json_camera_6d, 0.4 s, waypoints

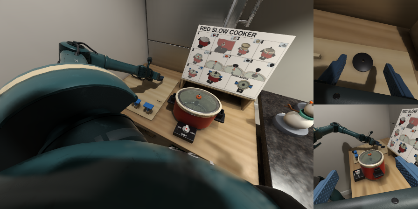R 485 27 193, -75 -36 55, 65 -57 51, 110. L 7 -213 778, 46 -13 88, 83 42 -37, 72. Base. Head 50 49. Camera 504, 0 -66 -75
{"right": {"position": [0.485, 0.027, 0.193], "rotation": [-0.134, -0.737, -0.663, 0.646, -0.572, 0.505], "gripper": 0.110}, "left": {"position": [0.007, -0.213, 0.778], "rotation": [0.317, -0.900, -0.298, 0.831, 0.415, -0.369], "gripper": 0.072}, "base": [0.000, 0.000, 0.000], "head": [0.876, 0.848]}

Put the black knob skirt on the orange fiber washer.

{"right": {"position": [0.485, 0.027, 0.193], "rotation": [-0.134, -0.737, -0.663, 0.646, -0.572, 0.505], "gripper": 0.110}, "left": {"position": [0.009, -0.214, 0.783], "rotation": [0.318, -0.900, -0.297, 0.832, 0.415, -0.368], "gripper": 0.072}, "base": [0.000, 0.000, 0.000], "head": [0.875, 0.848]}
